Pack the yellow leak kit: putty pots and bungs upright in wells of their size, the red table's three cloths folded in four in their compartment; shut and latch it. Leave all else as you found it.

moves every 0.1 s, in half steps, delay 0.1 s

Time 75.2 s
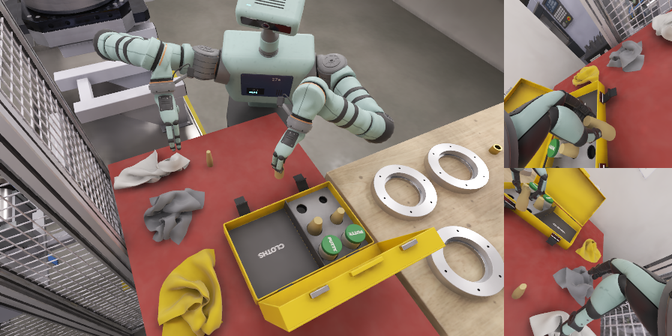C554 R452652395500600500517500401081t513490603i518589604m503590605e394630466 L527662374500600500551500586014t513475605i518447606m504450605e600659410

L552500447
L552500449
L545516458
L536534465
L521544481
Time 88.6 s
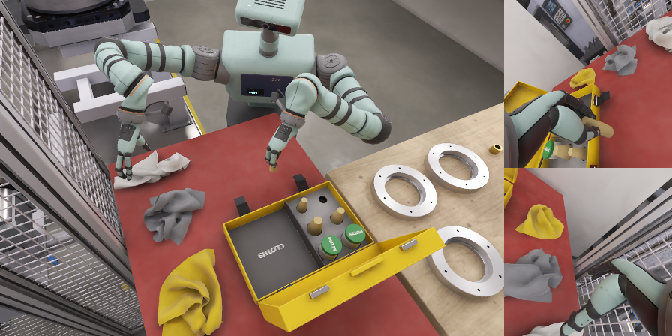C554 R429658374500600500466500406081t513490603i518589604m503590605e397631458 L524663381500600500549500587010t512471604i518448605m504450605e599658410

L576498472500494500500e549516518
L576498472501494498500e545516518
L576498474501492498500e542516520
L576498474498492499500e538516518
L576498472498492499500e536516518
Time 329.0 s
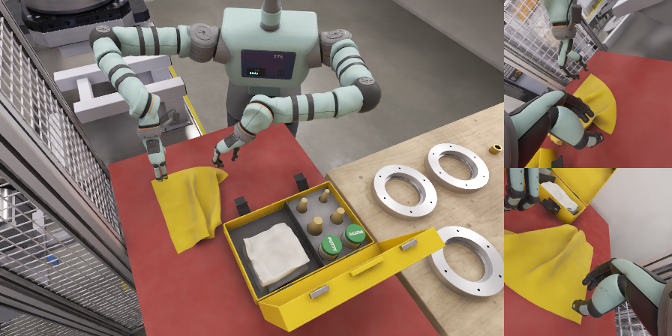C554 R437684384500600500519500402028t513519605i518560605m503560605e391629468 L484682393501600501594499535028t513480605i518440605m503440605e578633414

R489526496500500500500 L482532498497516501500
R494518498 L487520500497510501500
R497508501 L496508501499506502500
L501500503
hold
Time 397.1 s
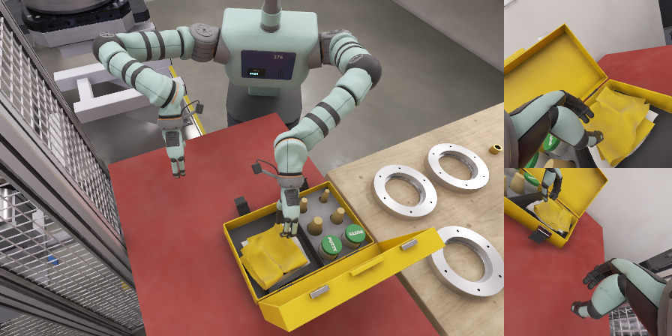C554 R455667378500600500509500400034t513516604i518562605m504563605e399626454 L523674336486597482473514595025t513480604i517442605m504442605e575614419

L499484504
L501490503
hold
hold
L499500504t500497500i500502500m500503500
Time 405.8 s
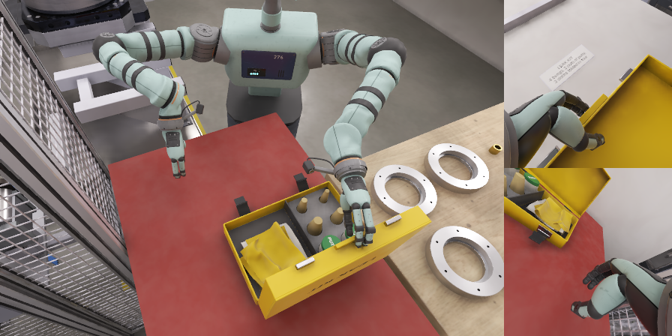C554 R456667378500600500509500400034t513516604i518562605m504563605e399626454 L552632314506571430494571570037t512485605i518434606m504436605e589605424

L488492532508498501500i500501500
L488494530508498501500
L488496530506496500500i501503500
L488496530506496500500
L488496530506498500500i501503500
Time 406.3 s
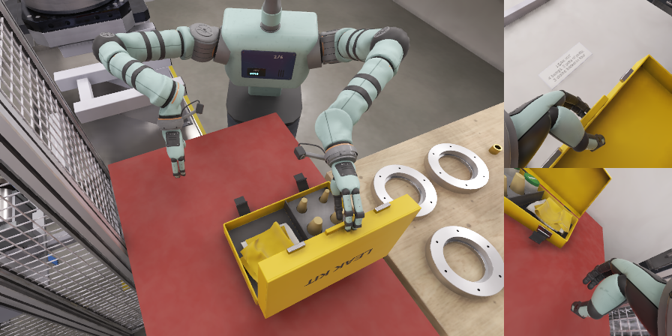C554 R456667378500600500509500400034t513516604i518562605m504563605e399626454 L548632322507575435492566575037t512485605i518435606m504436605e589600427

L488498530506498502500i500502500
L488500532506498502500i500502500
L488500530504498499500i499501500e492488506
L490500526e488488505
L491500522500498500500i499500500e493494502
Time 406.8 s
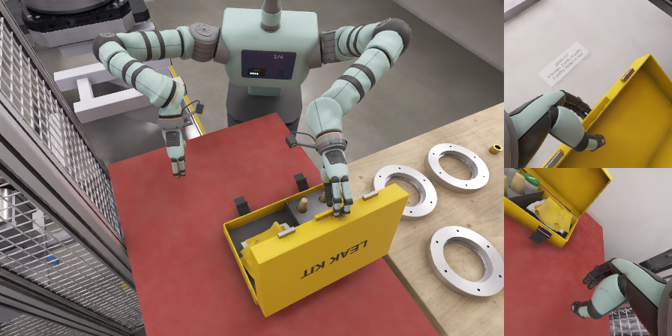C554 R456667378500600500509500400034t513516604i518562605m504563605e400626454 L545632329508578438490563577036t512485605i518437606m504436605e589596429

L495502517
L498500512500498500500
hold
hold
hold
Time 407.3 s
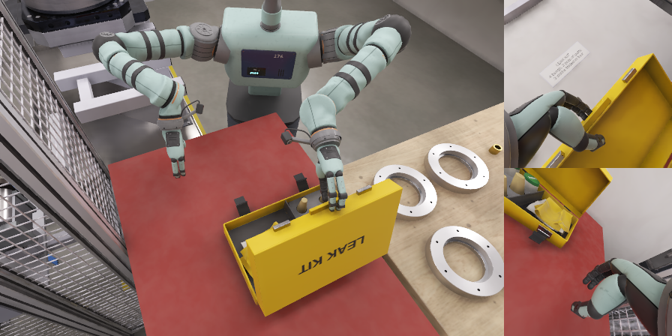C554 R456667378500600500509500400034t513516604i518562605m504563605e400625454 L544633331509578438489563577036t512485605i517437606m504436605e589596430

hold
L505496497t500502500i500497500m500498501
L509496492t500507500i500493500m500493501
L511502487m500493500
L507508485497498501500m500493500
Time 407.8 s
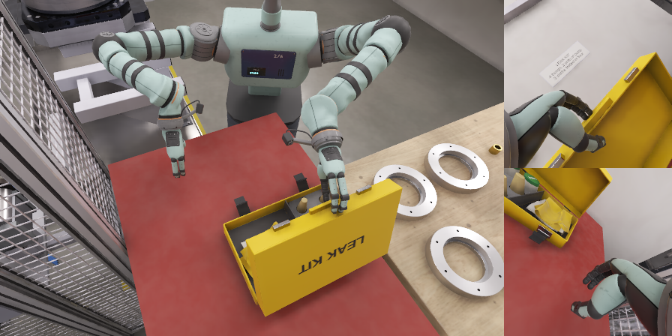C554 R456667378500600500509500400034t513516604i518562605m504563605e400625454 L545633329509578438489563577046t512490605i517432606m503430606e589597429

L499518497496496501500
L489526513496496499500
L484528524496496499500m500504500
L483528528496498499500i501502500m501507500
L483530528496496499500i501503500m501510500
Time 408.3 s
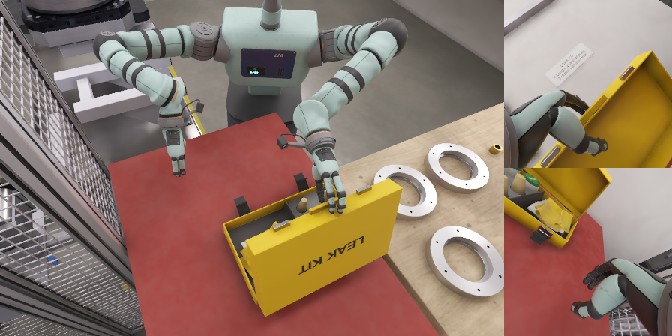C554 R456667379500600499509499400034t513516604i518562605m504563605e400626453 L542636334513573433487569572056t512492605i517427605m502420605e587598428

L483532528497496501500i501504500m501512500e482500498
L483534526497496501500i501505500m501514500
L486536525498494499500m502516500
L486540523500494500500i500504500m502517500e489516488
L488542524500496500500i500503500m502517500e497526482
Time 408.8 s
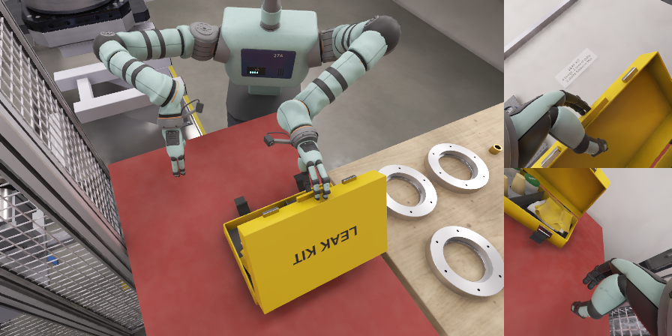C554 R455667379500600499509499400034t513516604i518562605m504563605e400626453 L537640343517566427485575564053t512492605i518430605m503423604e582598427

L489546520502496501500m501517500
L491548514502496501500m501516501
L494550513504494501500m500514501
L495554509504494501500i500499500m500510502e485532481
L499556504504494501500i499497500m500506503e495540477
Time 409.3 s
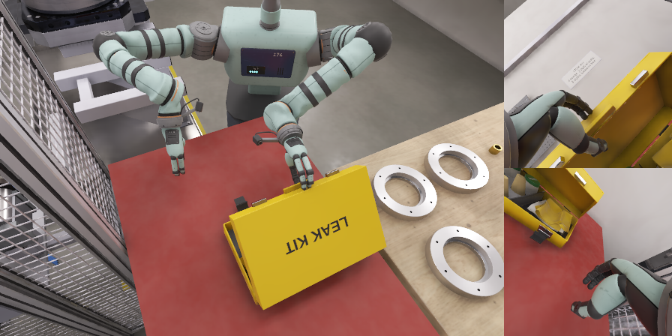C554 R455667379500600499509499400034t513516604i518562605m504563605e400626453 L532647352522561424484579559044t512492605i518434605m504438603e578602425

L501558503503494503500m500502503e488538479
L503558499503494503500i500495501m500498504
L504558495506494502500i500495501m499495504
L507558490i500495501m499492504
L511552487i501497501m499490504e501536484
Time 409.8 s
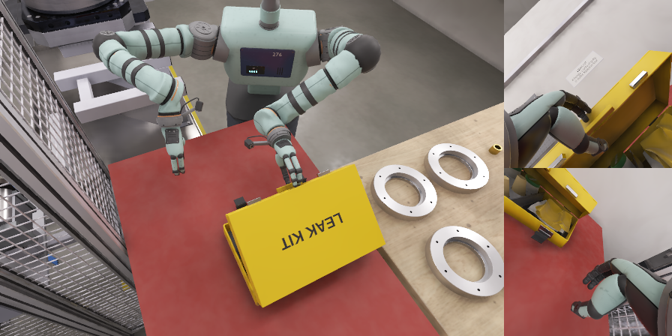C554 R455667379500600499509499400034t513516604i518562605m504563605e400626453 L529656357526558423482581555046t512492605i518427605m504440605e573608421

L513542485m499488503e507536483
L512530487507496504500i500502501m499487502e508528488
L510514495i500504500m499486501
Li499506500m499486501
L507500498504500501500i499506500m500487500
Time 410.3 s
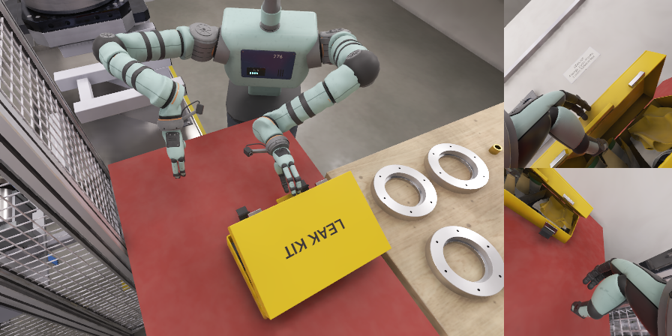C554 R456667378500600500509500400034t513516604i518562605m504563605e400626453 L529662356526560425480580557050t512492605i518428605m503432606e574613419

hold
L508502496i500501500m500490500
hold
L507504498i500499500m499494501
L504508499
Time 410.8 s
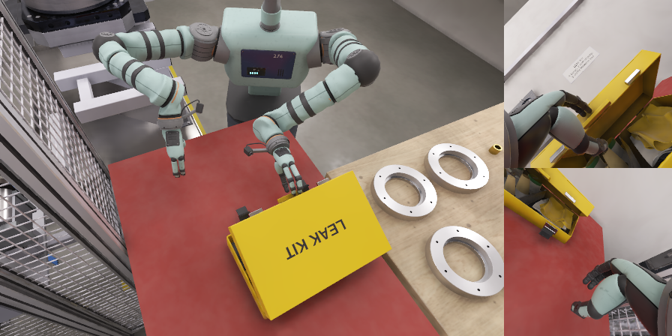C554 R455667378500600500509500400034t513516604i518562605m504563605e400626453 L529662356526561425480579558052t512492605i518430605m503426605e574613419

L503512503503500503500m499497501
L502516507
L501522509506502502500m500498502
L501526511506502502500
L501528511506502502500m500497502
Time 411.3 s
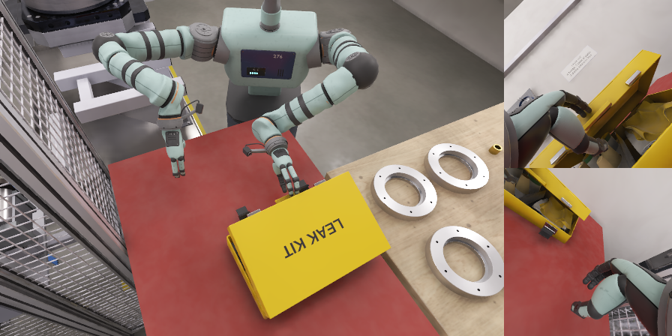C554 R455667378500600500509500400034t513516604i518562605m504563605e400626453 L528667359525563426480578560051t512492605i518429606m503429606e573615418

L499528510506502502500e506532489
L499528510505500504500m500494501e515542486
L501528509505500504500e512544487
L501528509506500502500e510544488
L499526508e509544490
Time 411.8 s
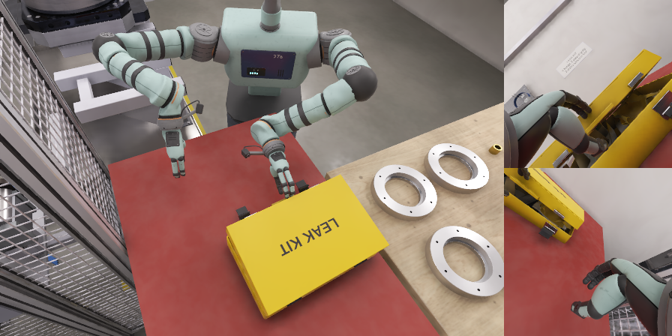C554 R455667378500600500509500400034t513516604i518562605m504563605e400625453 L527675362523567429479574564050t512492605i518429606m504431606e576624416

L499530508504500501500m499493500e509546490
L502530507m499493500e504542493
L503528505502500501500m499492500e504536495
L503522503501500503500m499492500e503528497
L503518503501500503500e505526497
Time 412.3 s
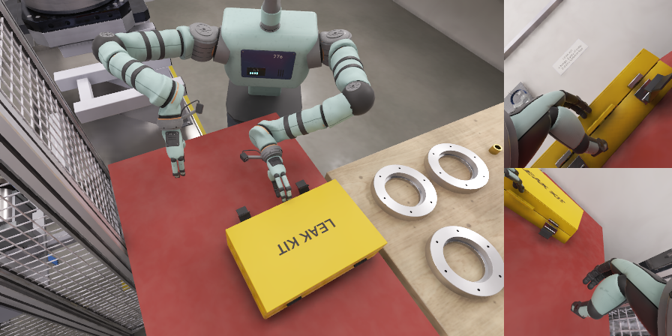C554 R455667378500600500509500400034t513516604i518562605m504563605e400626453 L526682364523568431479573565051t512492605i518429606m503429605e577634414

L504516501e503520499
L504510499502500501500e503514499
L504506499m500497500e503506499
hold
Lm500498501
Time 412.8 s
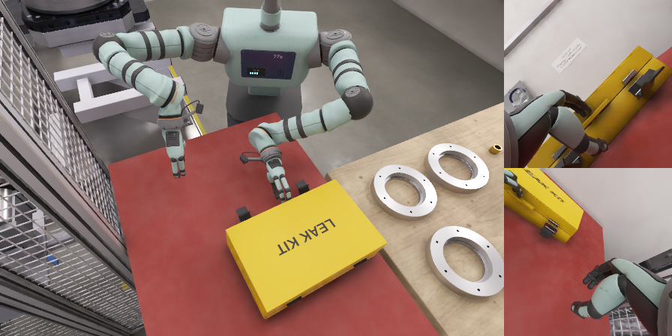C554 R455667378500600500509500400034t513516604i518562605m504563605e400626453 L526685364523569431478572566052t512492605i518429606m503427605e577637413

Lm500498501
L501498503t500505500i500495500m500493501
L498498506t500510500i500489500m500486500e504512499
L492494512500502500500t500515499i500485499m500479498e504522499
L486490519498504499500t500514499m501476497e504528499
L477488520496504501500i500493499m501479496e496532501
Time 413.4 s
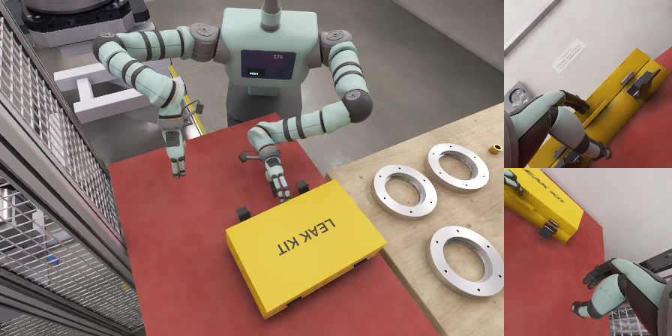C554 R456667378500600500509500400034t513516604i518562605m504563605e400626453 L524684366522569431480572566080t512506604i518415605m503411605e578641413

L468490509496504501500i500495499m501486497e485532500
L463492497496506499500m500502501e479526502
L461494490496506499500i500499500m500510503e476522503
L463494486496506501500m499511503e474516502
L465496485496506501500e474516502
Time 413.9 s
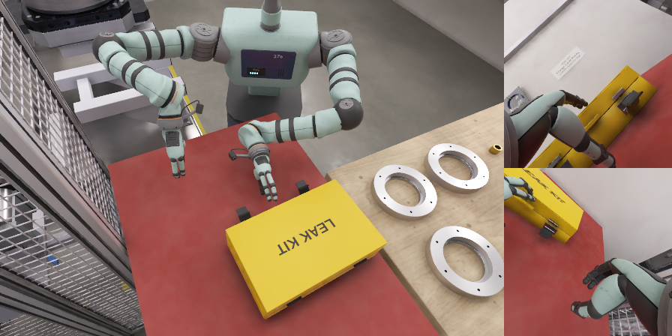C554 R455667378500600500509500400034t513516604i518562605m504563605e400626454 L513683364520566428483575564081t512510603i518411604m504407605e572648414

L463494484496506499500m500503500e473514504
L463492484496506499500e471512505
L465494485496506501500e471510505
L465496485496506501500
L468496481496506499500
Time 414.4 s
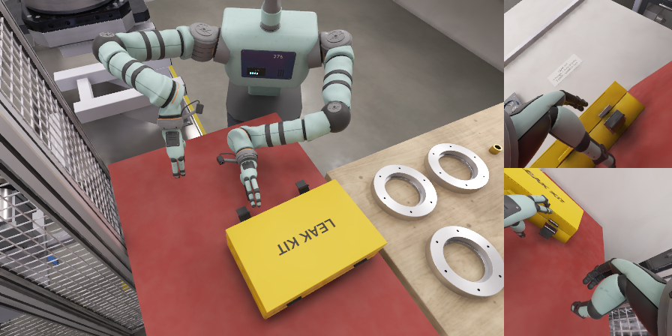C554 R456667378500600500509500400034t513516604i518562605m504563605e400625454 L503682359517564425486577562081t512510603i518411604m504410605e564651415

L480496471498506499500
L494494465
L506494462
L510496463503502503500
L509494471510502503500
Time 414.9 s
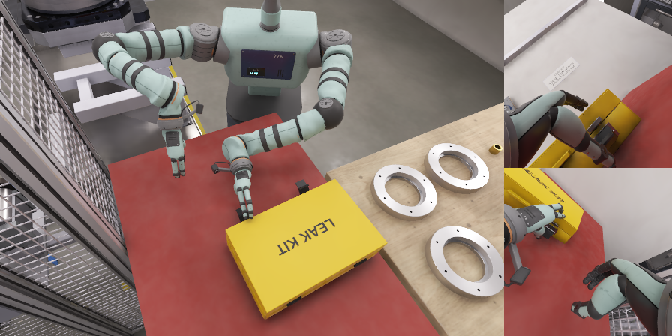C554 R456667378500600500509500400034t513516604i518562605m504563605e400625453 L500682349515564425488577563081t512512603i518411604m504410605e560648416

L509492480516500503500e501478498
L509492486516500503500e501478498
L507492492511500504500
L506494496510500503500t500499500
L503494497508500502500
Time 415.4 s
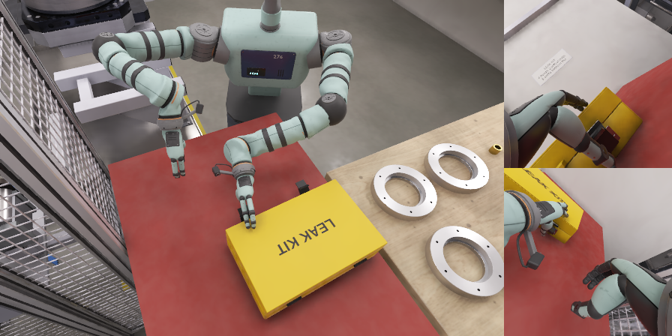C554 R456667378500600500509500400034t513516604i518562605m504563605e400626453 L502681345513573433486568572081t513511603i518411604m504410605e561644415

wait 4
Lt500501500
hold
hold
Lt500499500
Lt501496501i500502500m500502500
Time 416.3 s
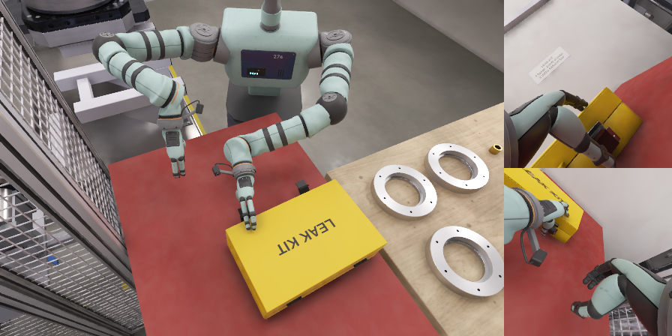C554 R456667378500600500509500400034t513516604i518562605m504563605e400626453 L501681345513574434486567573081t513511603i518411604m504410605e561644415

Lt502490502i501500500m500508501
Lt503483502i500501500m500508500
Lt503474503i500504501
Lt502475501m500502501
Lt501476499i500504501m500509501
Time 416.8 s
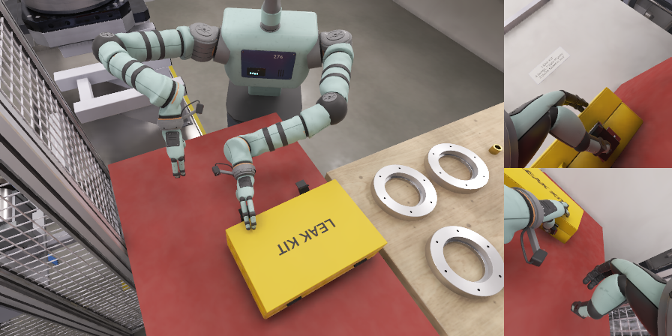C554 R456667378500600500509500400034t513516604i518562605m504563605e400626453 L502681345513574434486567573063t516488606i518413605m504413605e561644415

Lt501476497i500505501m499513501
Lt501477495i499506501m499514500
Lt502478493i499506501
Lt502479493i499507501
Lt501482494i500508501
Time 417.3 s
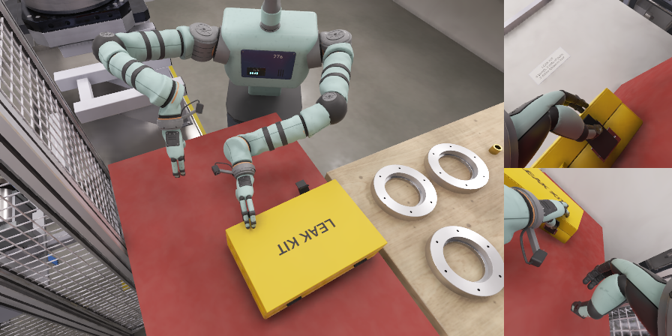C554 R455667378500600500509500400034t513516604i518562605m504563605e400626453 L501681345513574434486567573040t517469604i517416605m502416605e561644415

Lt500486495i500509501
Lt499488496i501510501
Lt501485495i501507502m500507501
Lt501510499i500505502m500497501
Lt500517501i499506502m499494501
Lt499525502i498506502m499491499
Lt498526501i498503501m499488498
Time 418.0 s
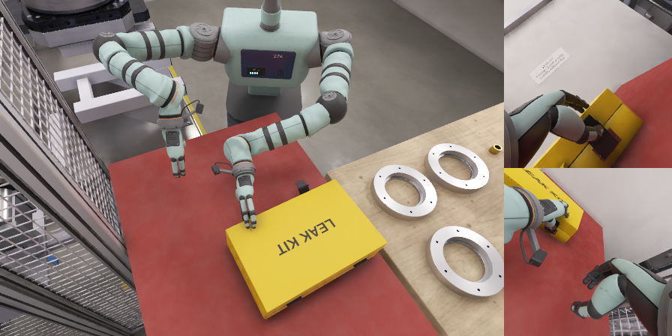C554 R456667378500600500509500400034t513516604i518562605m504563605e400626453 L501681345513574434486567572055t518482606i517417606m502411606e561644415

Lt498521499i498500500m500497499
Lt498515498i499492497m501502500
Li500488496m501505501
Li501488495m501504500
Li502495498m500502500
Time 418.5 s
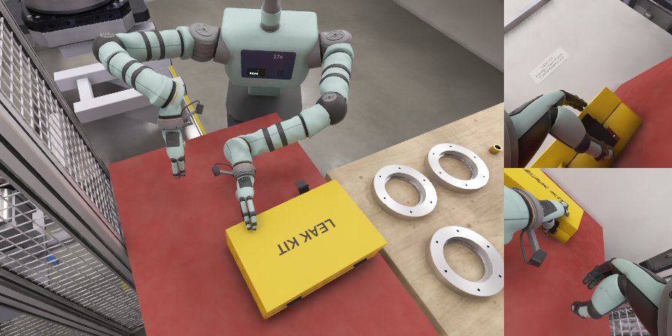C554 R456667378500600500509500400034t513516604i518562605m504563605e400626453 L502681344513574434486567573081t515504604i516406602m502409605e561644415

Li501502501m500503500
L503496505i500506502m500503500
Li500505502m500504501
Lt499501500i500507502m501504500
L503496511498500499500t498506499i501501501m501499501
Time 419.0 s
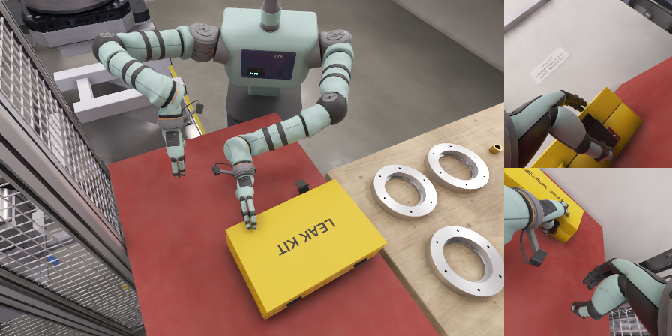C554 R456667378500600500509500400034t513516604i518562605m504563605e400626453 L502681345513574434486567573081t515505604i517410604m503412605e561644415

L505494525496500499500
L513494538494500498500
L523494547492502499500
L536498551490502499500e542506494
L551502552492500498500e550508495
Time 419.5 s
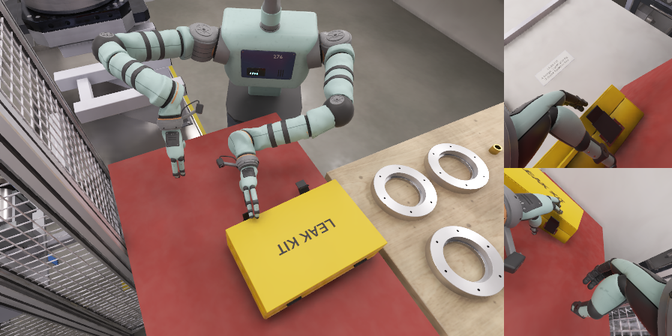C554 R456667378500600500509500400034t513516604i518562605m504563605e400626454 L506680355512570430487571569081t513511603i518410604m503410606e569645414

L560504549494500498500
L564502543e569532501
L566500542e573550507
L566498542e574558513
L566498542e570556518
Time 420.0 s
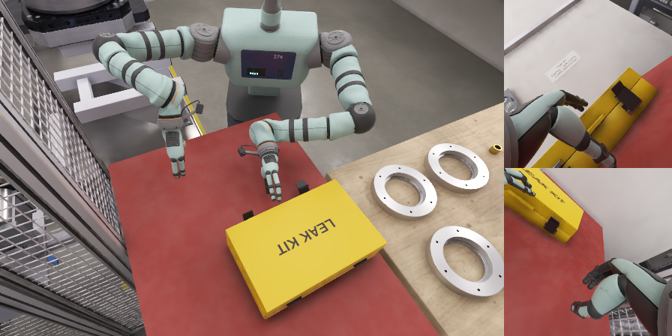C554 R456667378500600500509500400034t513516604i518562605m504563605e399626454 L522681367512568428488573567081t513510603i518410604m503410606e588655415

L567498540e568548524
L567500540e567542528
L568500538e564534529
L565500512e563516526
L561500480
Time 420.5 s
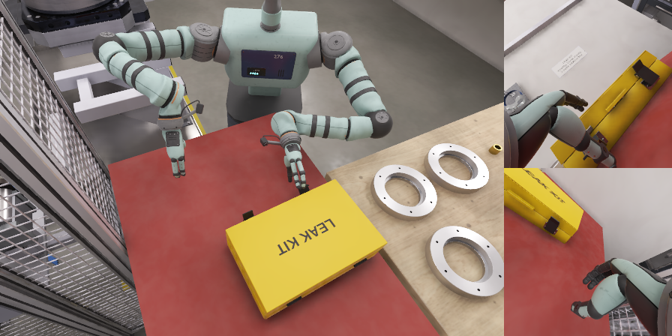C554 R456667378500600500509500400034t513516604i518562605m504563605e399626454 L540681375512568428488573567081t513510603i518410604m503410606e607664422

L546500468504498499500
L525496474510500501500
L512494483510500503500t499499500
L506494489508500502500
L503496497506500502500t499499500m500500499
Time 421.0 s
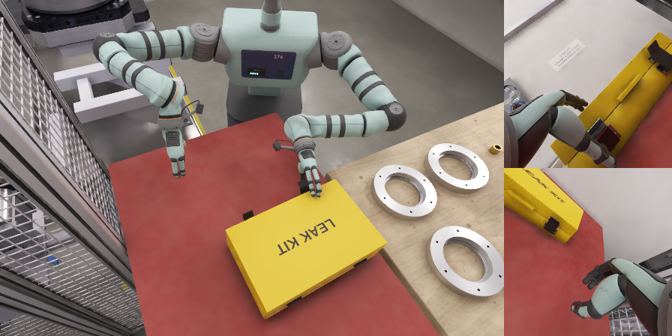C554 R456667378500600500509500400034t513516604i518562605m504563605e399626453 L546681369512573433487568572081t513511603i518410604m503410606e613658424

L502498501
hold
hold
hold
Lt499500500
hold
hold
hold
Lt500499500
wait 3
Lt500501500m500500501
hold
Lm500501501
hold
Lt503487502m500499500
Lt503479503
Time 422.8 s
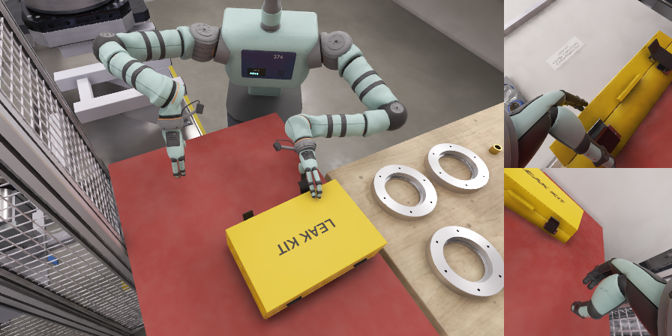C554 R456667378500600500509500400034t513516604i518562605m504563605e400626454 L547681369511574433487567573081t513511603i518410604m503410606e613658424

Lt503475503m500508500
Lt502476501m500510501
Lt501476499m500510501
Lt501477497m500513501
Lt501477495m500514501
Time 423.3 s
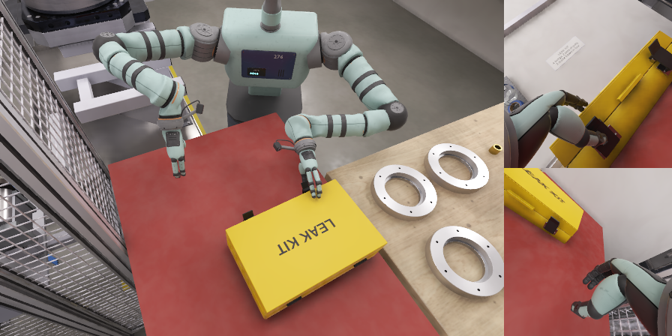C554 R456667378500600500509500400034t513516604i518562605m504563605e400626453 L547681369511574433487568573055t516479606i518410604m503413606e613657424

Lt503477492
Lt502479493
Lt501482494
Lt499486495
Lt499488496
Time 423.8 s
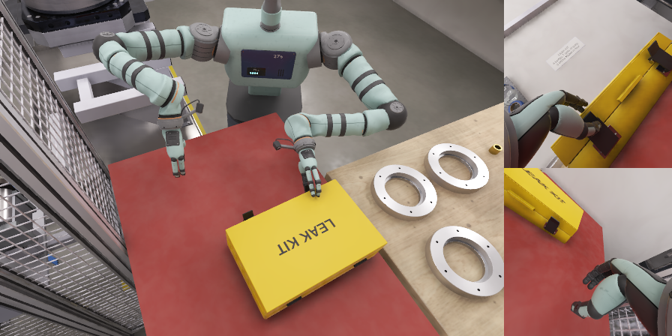C554 R455667378500600500509500400034t513516604i518562605m504563605e400626453 L546681369511574433487568573041t518465604i518410604m503414606e613658424

Lt498489496
Lt501503499m500504501
Lt501513500m500501501
Lt499523502m500497501
Lt498527502m500495500
Lt497526500m500494500
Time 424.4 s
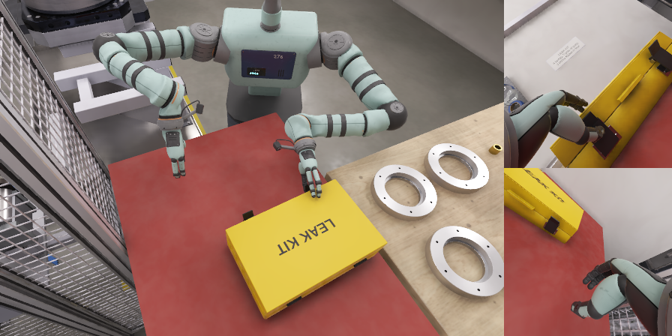C554 R456667378500600500509500400034t513516604i518562605m504563605e400626453 L547681369512574433487568572061t518484606i518410604m503411606e613657423

Lt498520499m500495499
Lt499513498m500498499
Lt499509499m500502499
Lt499507499m500504500
hold
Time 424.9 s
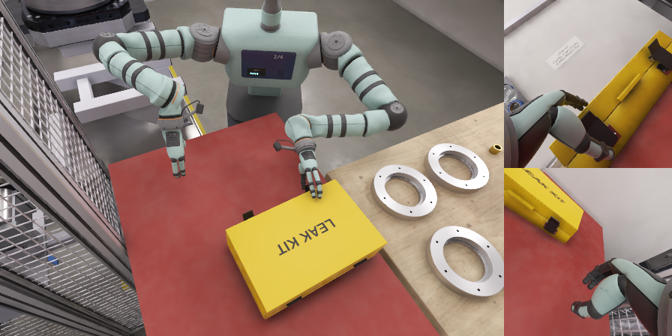C554 R456667378500600500509500400034t513516604i518562605m504563605e399626453 L547681369511574434487567573081t515508604i518410604m503409605e613658424

Lt500502499
Lm500503501
Lm500504501
Rt500495500i500505500m500505500 L500496506t498502499m501501499
Rt500490500i500510500m500510500 L498492518503502499500
Rt500485500i500515500m500515500 L494486532504504499500t498502500e500496500
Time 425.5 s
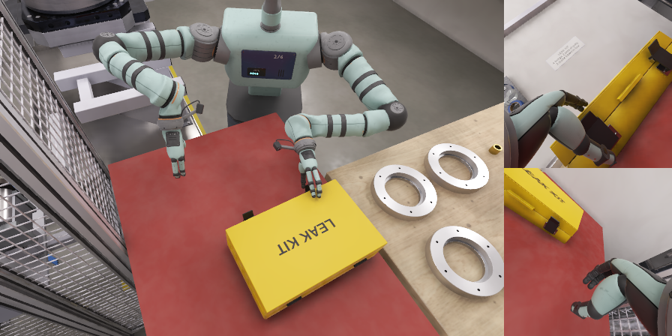C554 R456667378500600500509500400041t513513605i518566605m504567605e400626454 L546681370511574434488567573081t514509603i518410604m504411605e613658424

Rt500482500i500518500m500517500 L490480545508504501500e500496500
Rt500482499i500517499m500518500 L488474551512506502500m500499500
L487468546518508502500
Rt500493499i500506499 L488466538521510500500
L490466532521510500500
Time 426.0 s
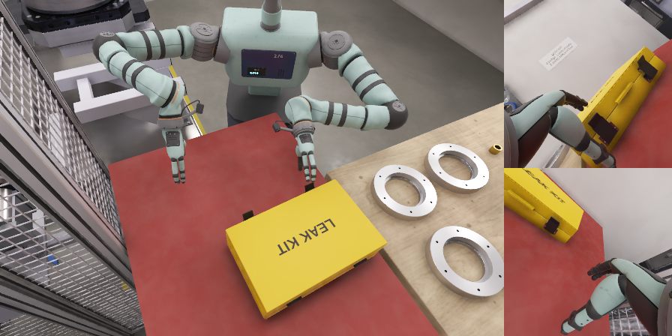C554 R456667378500600500509500400081t513490604i518588604m503589605e400625454 L543674382506583444493556582081t513510603i518410604m504410605e613656424

Rm500501500 L490466530523508501500
L490466530523508501500e498462493
L488466530523510501500
L488466530523510501500
L490466530523508501500
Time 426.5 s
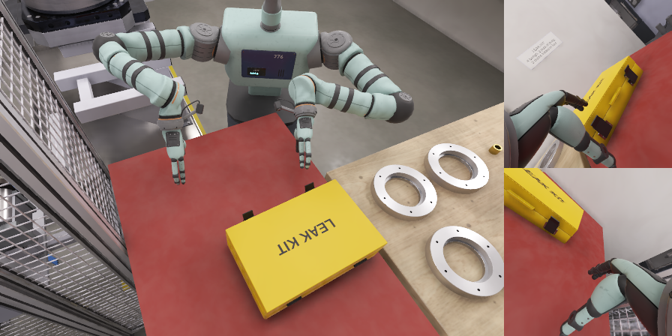C554 R456667378500600500509500400081t513489603i518589604m503589605e400626454 L540666390501593462500538593081t513510603i518410604m504410605e613646422

L490466530523508501500
L489468528521510500500
L490470524518508502500
L493476521515506500500
L495482515511504499500
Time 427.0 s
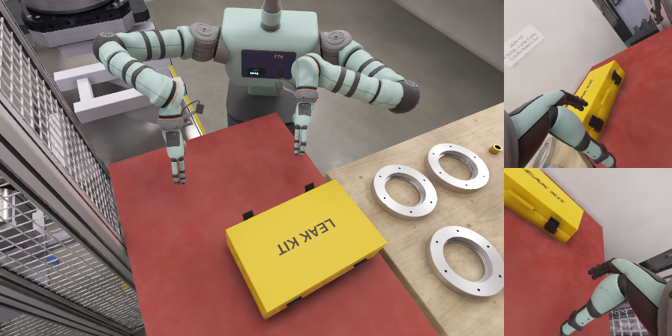C554 R456667378500600500509500400081t513490603i518589604m503589605e400626453 L537659397499598479507521598081t513510603i518410604m504410605e612636422

L499488510508502501500
L500492506504502501500
hold
L501498503
hold
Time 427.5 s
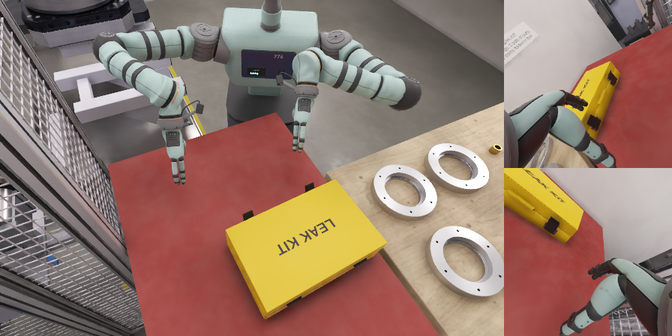C554 R456667378500600500509500400081t513490603i518589604m503589605e400626453 L536658399498599483509517598081t513510603i518410604m504410605e612635422

hold
hold
hold
hold
hold
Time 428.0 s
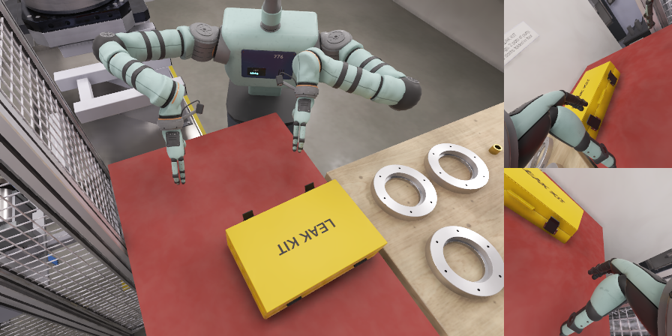C554 R456667378500600500509500400081t513490603i518589604m503589605e400626454 L536658399498599483509517598081t513510603i518410604m504410605e612635422

done
